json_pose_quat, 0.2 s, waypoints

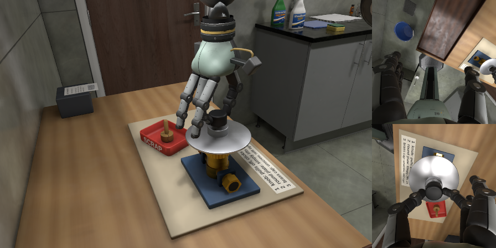R 426 -418 177, -1 1 -100, 100 -8 -1, 32, tips 0 -26 145, 23 78 145, 0 24 147, -23 79 145. L 557 -11 392, 0 0 -100, 0 -100 0, 126, tips 0 76 145, 23 -74 147, 0 -74 147, -23 -74 147. Camera 794 -105 428, -58 -65 -50, -72 69 -5
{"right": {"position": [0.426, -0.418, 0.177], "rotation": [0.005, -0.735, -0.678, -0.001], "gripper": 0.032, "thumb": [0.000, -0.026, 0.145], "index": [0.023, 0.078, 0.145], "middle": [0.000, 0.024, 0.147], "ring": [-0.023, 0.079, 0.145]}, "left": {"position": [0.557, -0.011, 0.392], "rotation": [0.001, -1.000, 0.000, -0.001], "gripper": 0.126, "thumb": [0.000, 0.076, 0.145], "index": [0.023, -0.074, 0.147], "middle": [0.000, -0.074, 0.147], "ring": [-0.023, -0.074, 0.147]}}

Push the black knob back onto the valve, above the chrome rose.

{"right": {"position": [0.426, -0.418, 0.173], "rotation": [0.005, -0.736, -0.677, -0.001], "gripper": 0.017, "thumb": [0.000, -0.010, 0.139], "index": [0.023, 0.079, 0.145], "middle": [0.000, 0.000, 0.137]}, "left": {"rotation": [0.001, -1.000, 0.000, 0.000]}}
